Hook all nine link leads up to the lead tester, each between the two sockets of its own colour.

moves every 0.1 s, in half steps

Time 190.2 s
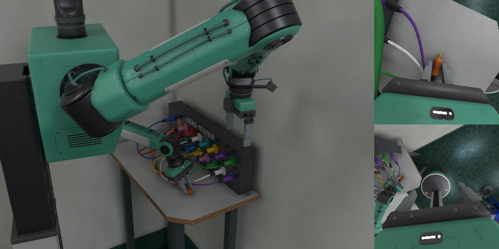C525 R536630513499600500530501405110e534529432 L502729587535593490433518428019e397658624

hold
hold
hold
Le493512481
Le481528452
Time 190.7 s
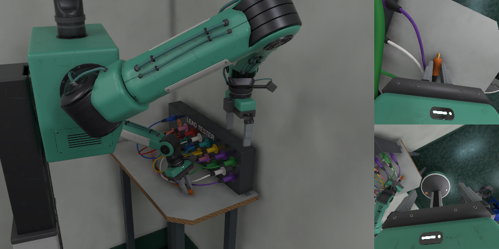C525 R536631513499600500530501405110e534529432 L502729587535593490433517428019e396659623

Le475538432
Le477540419
Le481538414
Le484536409
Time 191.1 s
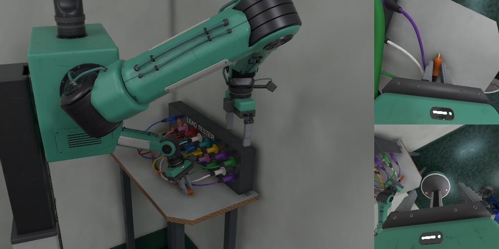C525 R536630513499600500530501405110e534529432 L502729587535593490433517428019e391667607

Le490534405
Le497530403
Le501526402
Le508522400
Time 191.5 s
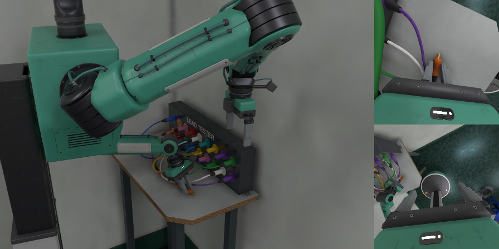C525 R536630513499600500530501405110e534529432 L502729587535593490433517428019e389673587

Le513518405
L498500499e513510439
Le507504477
hold
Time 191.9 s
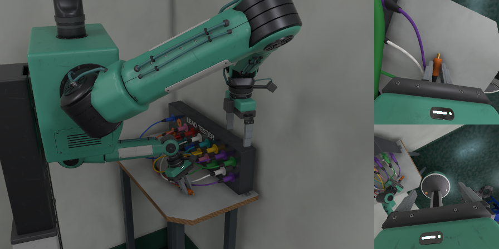C525 R536631512499600500530501405110e534529432 L502729587535593490433517428019e391676574

hold
hold
L491482501500498500500
L479464502500496500500
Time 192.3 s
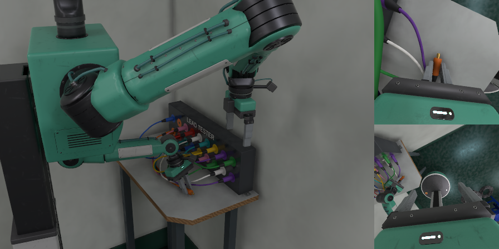C525 R536631512499600500530501405110e534529432 L502729587535593490433517428019e390676573

L443460488500494500500
L407466475500492500500e413476469
L379466479498488499500e389464461
L371462496497486501500e382452468
